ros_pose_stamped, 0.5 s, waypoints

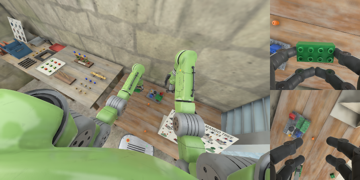R 514 -122 353, 0 -1 -100, -97 -25 0, 40, tips 18 -28 146, 18 28 147, -18 28 147, -18 -28 147. L 565 122 168, 0 0 -100, 1 100 0, 57, tips 18 37 146, 18 -36 147, -18 -5 139, -18 6 140. Base. Camera 99 29 897, 51 13 -85, 25 -97 1
right_pose: {position: {x: 0.5144, y: -0.1218, z: 0.3531}, orientation: {x: 0.789, y: -0.614, z: 0.002, w: 0.003}}
right_gripper: {position: 0.0400}
right_thumb: {thumb_x: 0.0185, thumb_y: -0.0279, thumb_z: 0.1463}
right_index: {index_x: 0.0184, index_y: 0.0281, index_z: 0.1469}
right_middle: {middle_x: -0.0184, middle_y: 0.0275, middle_z: 0.1467}
right_ring: {ring_x: -0.0184, ring_y: -0.0277, ring_z: 0.1469}
left_pose: {position: {x: 0.5654, y: 0.1224, z: 0.1682}, orientation: {x: -0.006, y: -1.000, z: 0.002, w: 0.000}}
left_gripper: {position: 0.0566}
left_thumb: {thumb_x: 0.0178, thumb_y: 0.0366, thumb_z: 0.1465}
left_index: {index_x: 0.0184, index_y: -0.0360, index_z: 0.1466}
left_middle: {middle_x: -0.0184, middle_y: -0.0050, middle_z: 0.1394}
left_ring: {ring_x: -0.0184, ring_y: 0.0057, ring_z: 0.1396}
base: {forward: 0.0000, left: 0.0000, turn_left: 0.000}

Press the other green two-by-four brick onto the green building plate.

right_pose: {position: {x: 0.5146, y: -0.1292, z: 0.3520}, orientation: {x: 0.785, y: -0.620, z: 0.000, w: 0.001}}
right_gripper: {position: 0.0410}
right_thumb: {thumb_x: 0.0187, thumb_y: -0.0286, thumb_z: 0.1470}
right_index: {index_x: 0.0184, index_y: 0.0280, index_z: 0.1470}
right_middle: {middle_x: -0.0184, middle_y: 0.0278, middle_z: 0.1468}
right_ring: {ring_x: -0.0184, ring_y: -0.0274, ring_z: 0.1469}
left_pose: {position: {x: 0.5659, y: 0.1160, z: 0.1693}, orientation: {x: -0.006, y: -1.000, z: -0.002, w: 0.000}}
left_gripper: {position: 0.0420}
left_thumb: {thumb_x: 0.0180, thumb_y: 0.0032, thumb_z: 0.1357}
left_index: {index_x: 0.0164, index_y: 0.0120, index_z: 0.1266}
left_middle: {middle_x: -0.0184, middle_y: 0.0083, middle_z: 0.1324}
left_ring: {ring_x: -0.0184, ring_y: -0.0079, ring_z: 0.1326}
base: {forward: 0.0128, left: -0.0829, turn_left: -0.211}
